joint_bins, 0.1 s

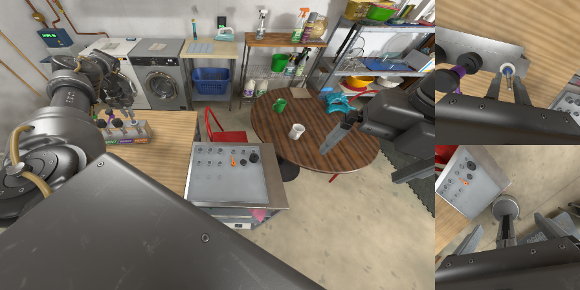R joints 157 15 -125 126 -41 45 -159, 367 -123 1358, 0 0 -100, 0 -100 0, 110. L joints 90 63 -123 31 -71 28 -85, 410 779 1042, 0 0 -100, 55 -83 0, 26. Torso joints 903. Base. Head 30 53. Camera 115 38 1591, 52 30 -80, 50 -87 0

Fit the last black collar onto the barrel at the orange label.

128 128 128 128 128 128 128 255 137 130 127 130 121 123 125 60 128 128 128 128 128 128
